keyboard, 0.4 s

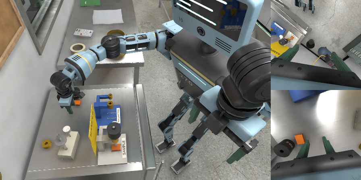R -320 807 582, 0 100 1, 2 1 -100, 44. L 191 391 204, 0 100 0, 55 0 -83, 110. Base. Camera 851, 2 75 67, 100 -3 0

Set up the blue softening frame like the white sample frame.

R> d2 f8 w43 e4
